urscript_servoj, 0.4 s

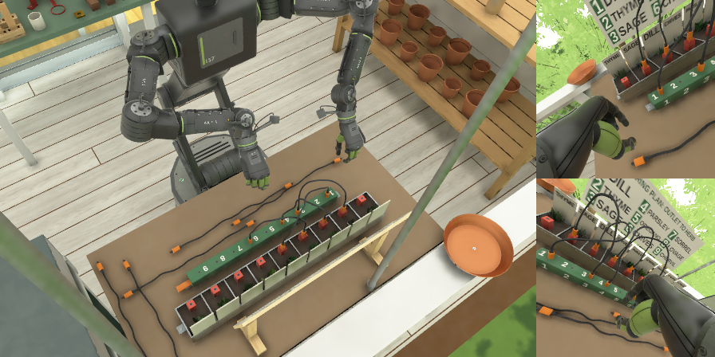R joints 100 32 -112 113 50 -75 101, 505 -109 959, 5 -2 -100, 99 -16 5, 12, tips 15 28 124, 15 66 126, 6 43 74, -10 40 66, -21 39 60. L joints 104 47 -131 103 52 -36 85, 538 209 899, -2 -16 -99, -100 0 2, 12, tips 15 -28 125, 15 -65 125, 7 -44 74, -10 -40 66, -22 -39 60. Torso joints 442. Base. Camera 1141 -536 2206, -43 31 -85, 55 83 3
servoj([1.7494, 0.5618, -1.9564, 1.9785, 0.8679, -1.3163, 1.7544]) # right
rq_move(224) # right
set_thumb([0.015, 0.028, 0.124]) # right
set_index([0.015, 0.066, 0.126]) # right
set_middle([0.006, 0.043, 0.074]) # right
set_ring([-0.010, 0.040, 0.066]) # right
set_little([-0.021, 0.039, 0.060]) # right
servoj([1.8170, 0.8156, -2.2786, 1.8029, 0.9020, -0.6275, 1.4798]) # left
rq_move(224) # left
set_thumb([0.015, -0.028, 0.125]) # left
set_index([0.015, -0.065, 0.125]) # left
set_middle([0.007, -0.044, 0.074]) # left
set_ring([-0.010, -0.040, 0.066]) # left
set_little([-0.022, -0.039, 0.060]) # left
set_torso([0.442])
set_base([0.000, 0.000, 0.0000])

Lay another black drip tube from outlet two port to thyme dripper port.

servoj([1.7706, 0.5466, -2.0621, 1.9666, 0.8454, -1.4036, 1.6356]) # right
set_little([-0.021, 0.039, 0.059]) # right
servoj([1.7622, 0.7236, -2.1913, 1.8527, 0.8259, -0.9908, 1.4464]) # left
rq_move(223) # left
set_thumb([0.015, -0.028, 0.124]) # left
set_index([0.015, -0.066, 0.125]) # left
set_middle([0.007, -0.044, 0.073]) # left
set_little([-0.021, -0.039, 0.060]) # left
